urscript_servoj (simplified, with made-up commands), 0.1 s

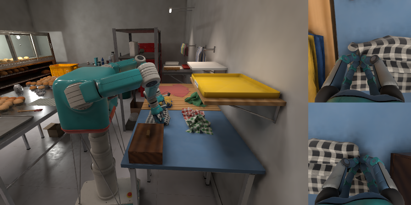R joints 109 13 -109 94 -97 59 72, 432 19 36, 34 -7 -94, -78 -58 -24, 1, tips 0 -7 123, 10 0 123, 0 8 123, -7 0 120. L joints 90 61 -105 117 -116 52 30, 469 226 36, 33 -6 -94, 53 -81 24, 2, tips 0 7 123, 7 0 122, 0 -8 123, -8 0 123. Torso joints 405. Base. Camera 327 -928 567, 6 92 -38, 100 -7 -2
right: servoj([1.9047, 0.2269, -1.9102, 1.6452, -1.7001, 1.0343, 1.2525])
right: rq_move(253)
right: set_thumb([0.000, -0.007, 0.123])
right: set_index([0.010, 0.000, 0.123])
right: set_middle([0.000, 0.008, 0.123])
right: set_ring([-0.007, 0.000, 0.120])
left: servoj([1.5703, 1.0718, -1.8248, 2.0369, -2.0196, 0.9127, 0.5184])
left: rq_move(251)
left: set_thumb([0.000, 0.007, 0.123])
left: set_index([0.007, 0.000, 0.122])
left: set_middle([0.000, -0.008, 0.123])
left: set_ring([-0.008, 0.000, 0.123])
set_torso([0.405])
set_base([0.000, 0.000, 0.0000])

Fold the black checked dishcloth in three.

right: servoj([1.8876, 0.2248, -1.9012, 1.6524, -1.6835, 1.0290, 1.2480])
right: rq_move(255)
right: set_thumb([0.000, 0.024, 0.097])
right: set_index([-0.028, 0.000, 0.085])
right: set_middle([0.000, -0.030, 0.084])
right: set_ring([0.024, 0.000, 0.089])
left: servoj([1.5630, 1.0713, -1.8310, 2.0434, -1.9914, 0.9208, 0.5038])
left: rq_move(255)
left: set_thumb([0.000, -0.022, 0.098])
left: set_index([-0.029, 0.000, 0.085])
left: set_middle([0.000, 0.030, 0.084])
left: set_ring([0.032, 0.000, 0.084])
set_base([0.000, 0.000, -0.0002])
